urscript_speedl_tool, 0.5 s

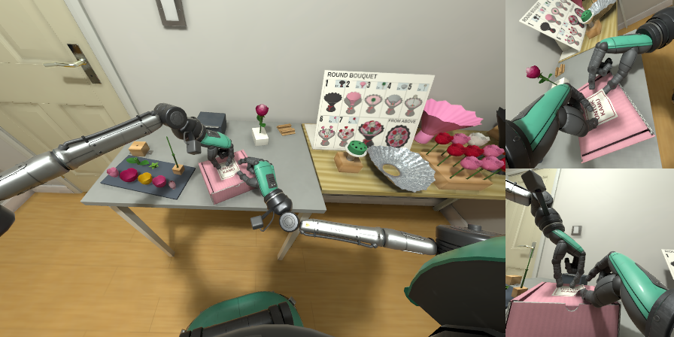R -24 401 363, -68 39 62, 7 -81 58, 9, tips 15 28 125, 15 60 126, 7 44 71, -10 40 62, -21 40 57. L -86 410 381, -1 100 -2, -87 -2 -50, 6, tips 15 -33 124, 16 -63 126, 6 -44 75, -10 -40 67, -21 -39 60. Base. Camera 490, 3 75 67, 100 -3 0

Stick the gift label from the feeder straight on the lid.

speedl(in_tool([-0.006, -0.001, -0.008, 0.00, 0.00, 0.00]), a=5) # right
rq_move(255) # right
set_thumb([-0.001, 0.007, -0.002]) # right
set_index([0.000, 0.000, 0.000]) # right
set_middle([-0.001, -0.001, 0.006]) # right
set_ring([0.000, 0.000, 0.005]) # right
set_little([-0.001, -0.001, 0.002]) # right
speedl(in_tool([-0.001, 0.001, 0.001, 0.00, 0.00, 0.00]), a=5) # left
rq_move(236) # left
set_thumb([0.000, 0.000, 0.000]) # left
set_index([0.000, 0.004, 0.000]) # left
set_middle([0.000, 0.000, 0.000]) # left
set_ring([0.000, 0.000, 0.000]) # left
set_little([0.000, 0.000, 0.000]) # left
set_base([0.000, 0.000, 0.000])
